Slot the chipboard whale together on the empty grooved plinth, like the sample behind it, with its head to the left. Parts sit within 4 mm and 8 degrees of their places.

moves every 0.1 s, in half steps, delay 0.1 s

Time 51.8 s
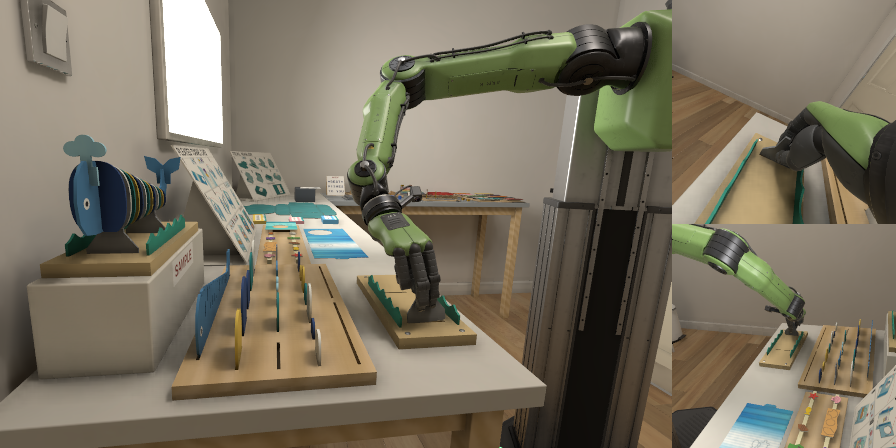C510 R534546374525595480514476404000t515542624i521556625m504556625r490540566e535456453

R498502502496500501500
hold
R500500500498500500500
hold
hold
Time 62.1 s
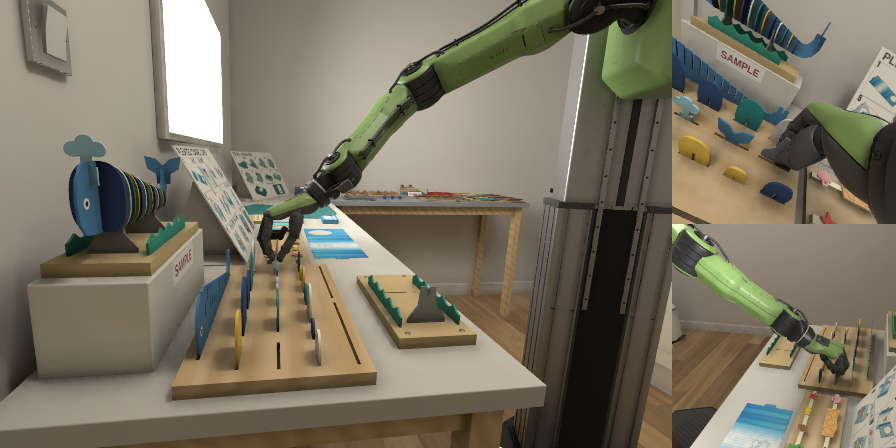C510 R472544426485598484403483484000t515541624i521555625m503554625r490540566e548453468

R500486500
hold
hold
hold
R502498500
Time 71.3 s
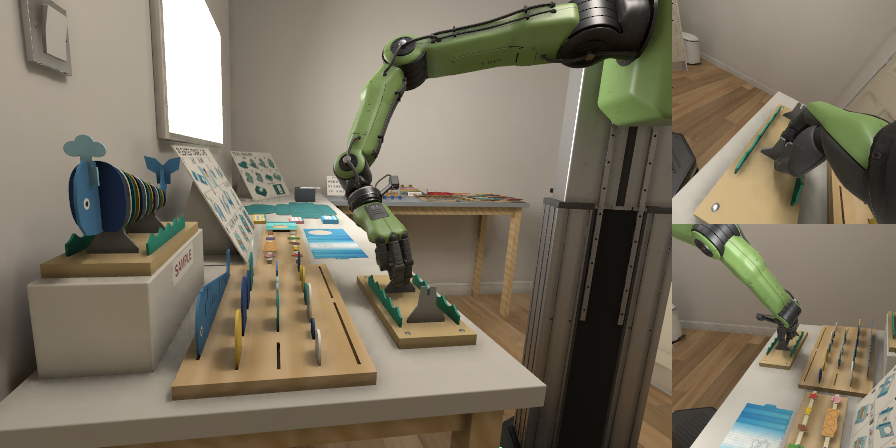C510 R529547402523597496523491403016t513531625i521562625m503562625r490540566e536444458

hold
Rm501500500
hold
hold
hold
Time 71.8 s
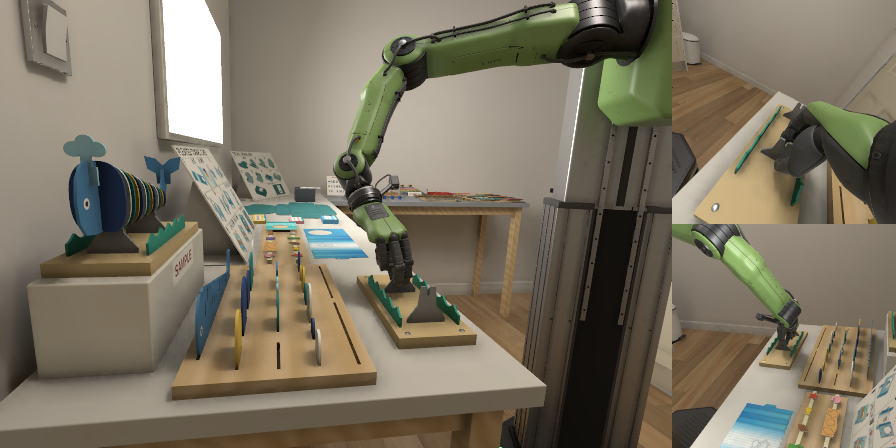C510 R529547402523597496523491403016t513532625i521562625m504562625r490540566e536444458

hold
hold
R500494500e500494500
R500482500e500482500
R502472500e500472500
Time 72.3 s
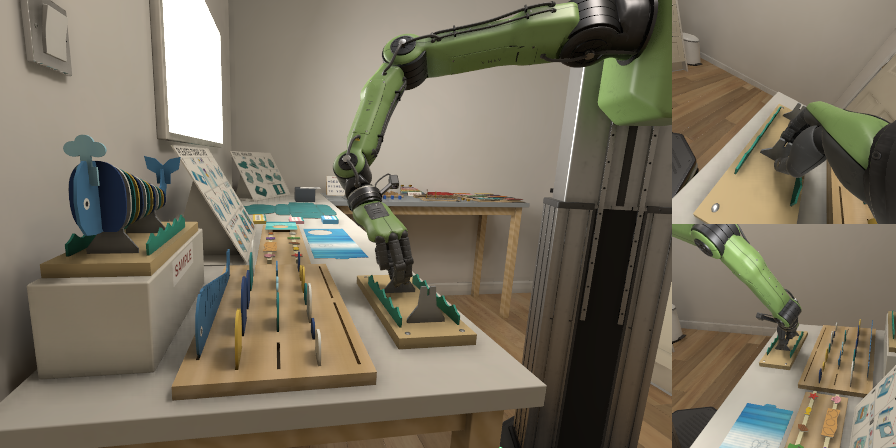C510 R529546402523597496523490403016t513532625i521562625m504562625r490540566e536444458

R502474500e500474500
Re500486500
hold
hold
hold
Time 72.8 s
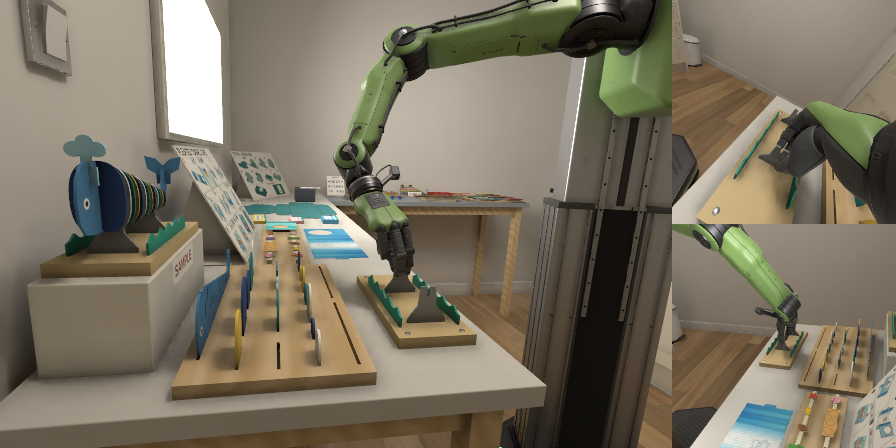C510 R530542402523597496523491403016t513532625i521562625m504562625r490540566e536439457

R500498500
R494496499500502500500t502501500i503499500m502499500
R470486495500504500500
R443476488500510502500
R420478470498526510500
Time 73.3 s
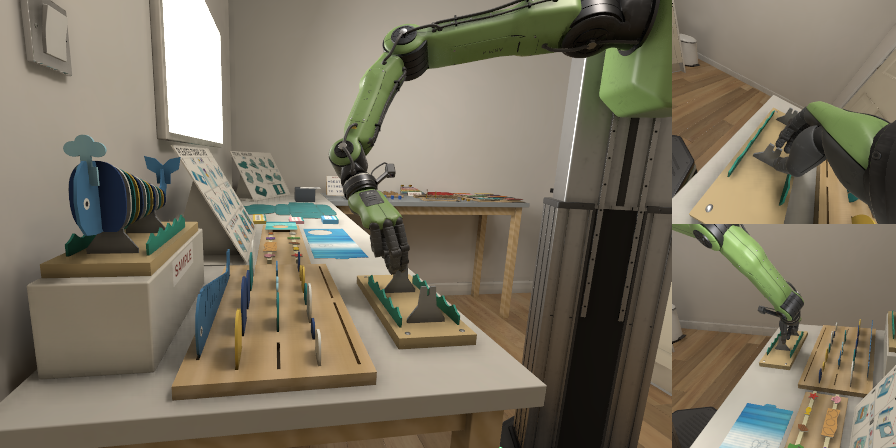C510 R527541402523597496522491403014t514532625i524561625m506562625r490540566e536439457

R416490456495538519500
R435504451496544526500
R458512450498544526500
R476512451500542526500
R483508457500542524500
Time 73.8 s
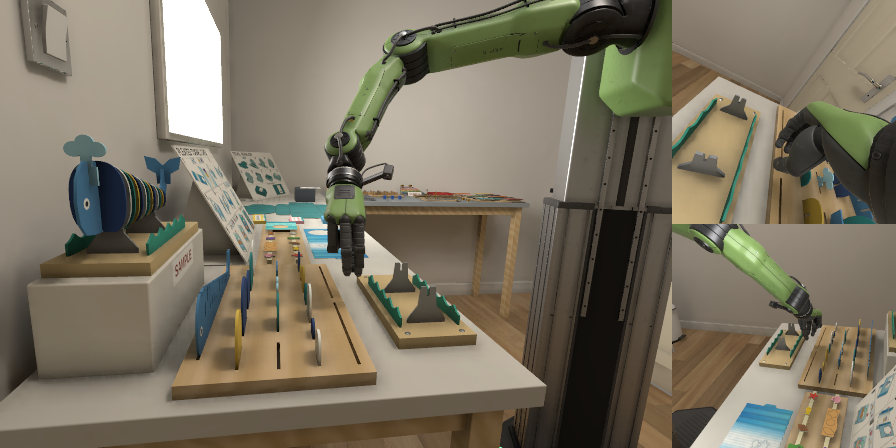C510 R508539390502599489489489401014t515532625i524561625m506561625r490540566e537441458

R486502463500542522500
R489494470500542522500
R486484477498542522500
R476478484496546524500
R459476489496552526500
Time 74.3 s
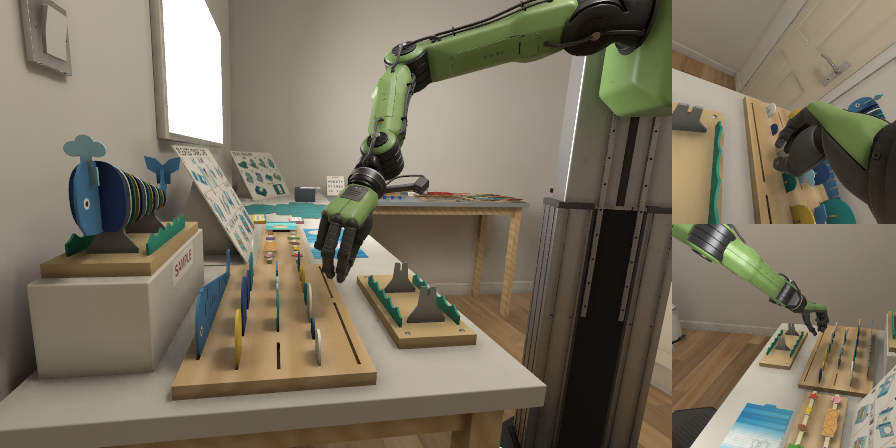C510 R503538381478597493454483413014t515532625i524561625m506561625r490540566e538446460

R442476492494556523500
R422484493495558519500
R404492490496558513500
R395494483499554508500
R394488478500550500500
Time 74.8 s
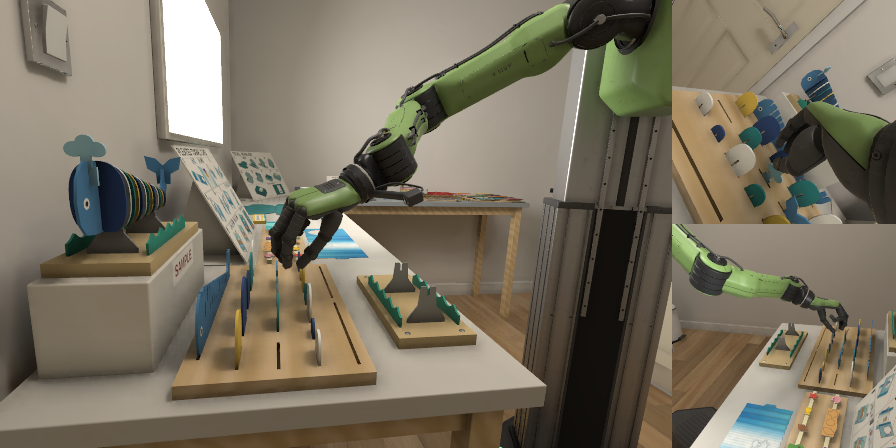C510 R483534380461592505421470447014t515532625i524561625m506561625r490540566e547468457

R400480477501546494500
R410474483500540490500
R427470490500530488500
R446472497498522489500
R465478502497514491500
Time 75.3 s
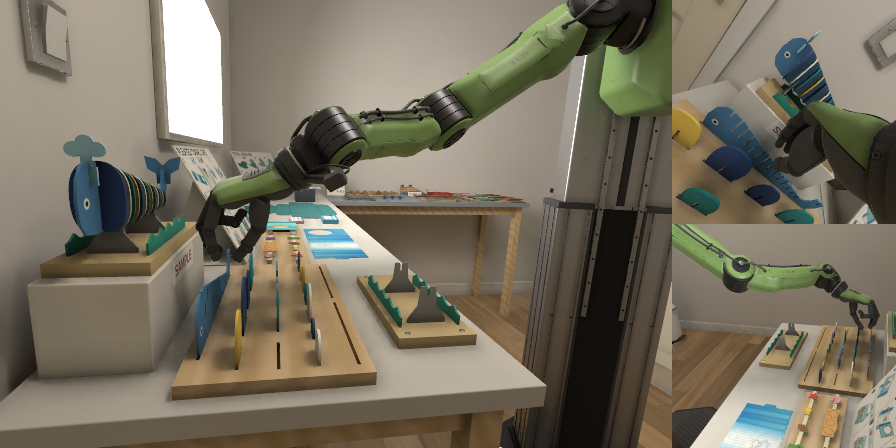C510 R461529374474595517405478478014t515532625i524561625m506561625r490540566e549477426

R479486505499510496500
R491492505500504498500
R495496503
hold
hold
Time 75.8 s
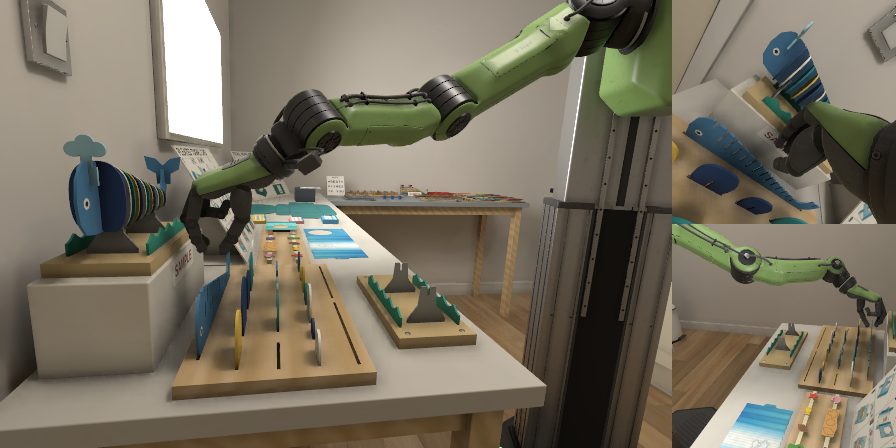C510 R457527374478596518403481483014t515532625i524561625m506561625r490540566e547472418

hold
hold
R500510500e500514502
R500526500e500530502
R500544500e500542498
R500550500e500544498
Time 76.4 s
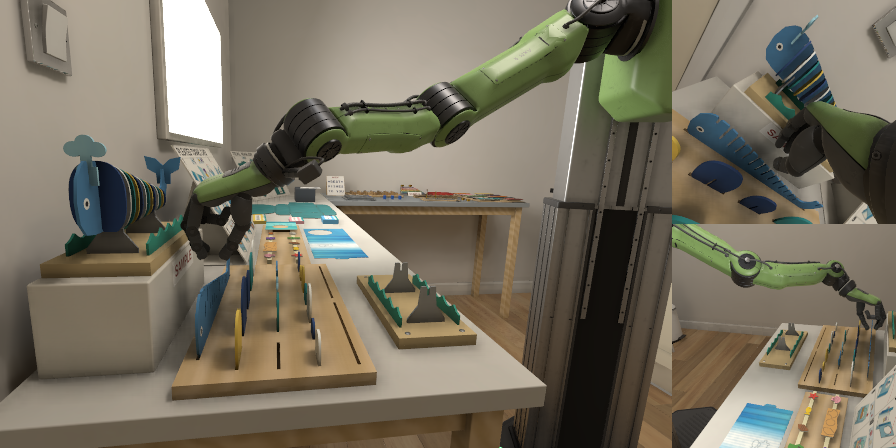C510 R457531375478596518403481483014t515532625i524561625m506561625r490540566e547475418

R500552498e501546496
R500546498e500544498
R500534498e498544502
R500516500
hold
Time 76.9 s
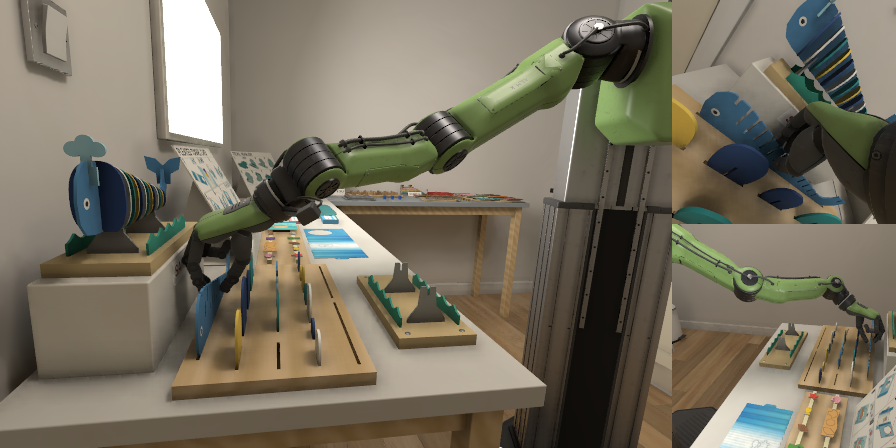C510 R457543374478596518403481483014t515532625i524561625m506561625r490540566e547488418

hold
hold
hold
Rt500504500i498497500m499496500
Rt501510498i498494498m499494498
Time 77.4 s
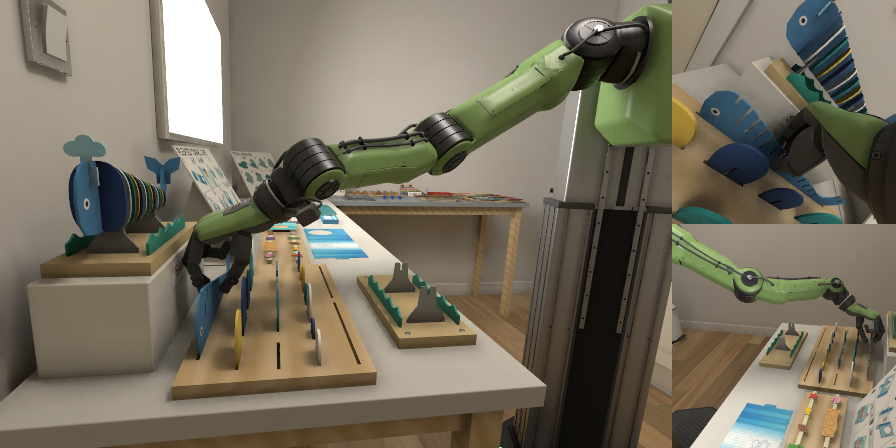C510 R457543375478596518403481483014t515532625i524561625m506561625r490540566e547488418

Rt501511498i498493498m499494498
Rt501509498i498493498m499494498
Rt501508498i499495498m499494498
Rt502512497i499493498
Rt502513496i499493497m500493497
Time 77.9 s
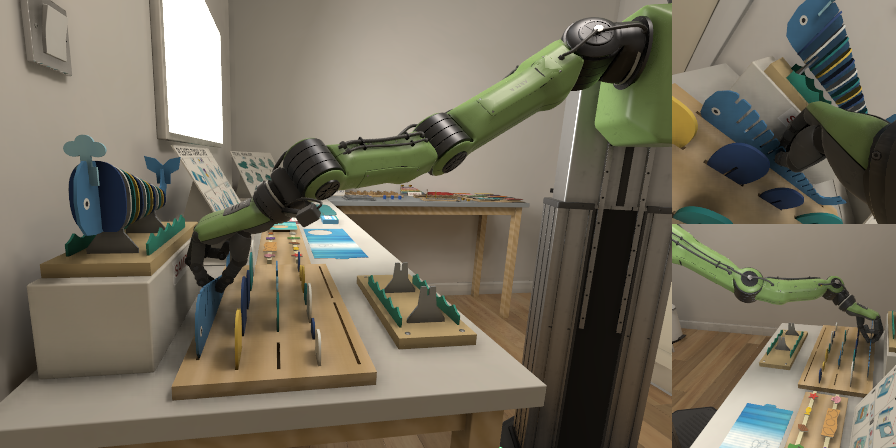C510 R457543375478596518403481483000t515540624i521554624m504555624r490540566e547488418

Rt502516494m500493496
Rt502517493
Ri500493497
hold
hold
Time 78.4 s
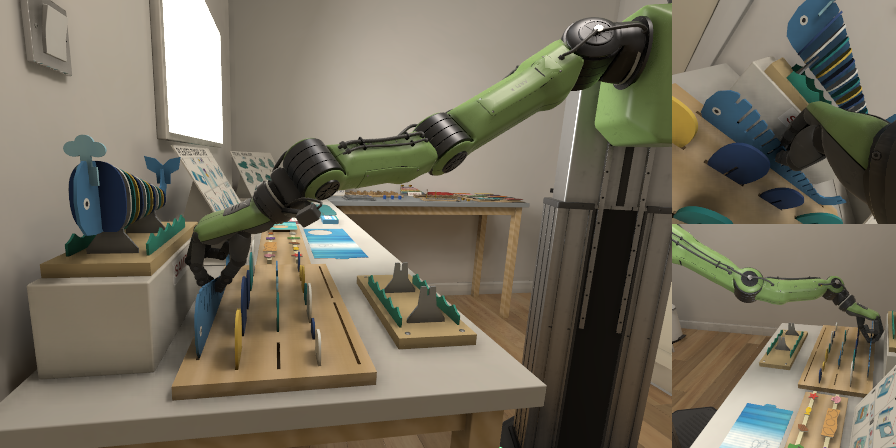C510 R457543374478596518403481483000t515542624i521554624m504555624r490540566e547488418

hold
R500494500
R500480500e500482502
R500466502e500466500
R502464502e500464500
R504478503e500480502
